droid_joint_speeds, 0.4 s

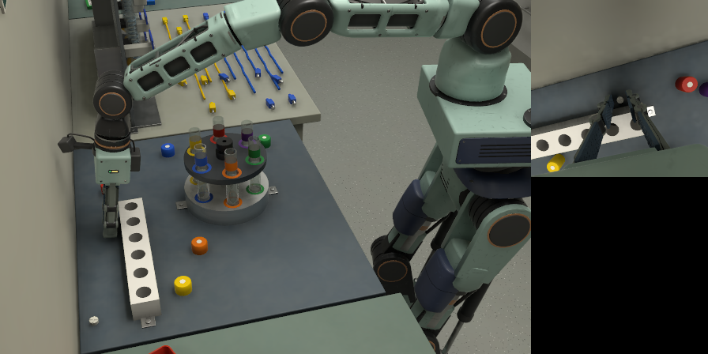R joints -17 75 -14 43 17 53 -8, 745 147 29, 17 4 -99, 22 -98 0, 30. Torso joints 421. Camera 463 1125 853, -2 -80 -59, -100 3 -1

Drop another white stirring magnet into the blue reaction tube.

[0.00, 0.00, 0.00, 0.00, 0.00, 0.00, 0.00, 1.00, 0.000]
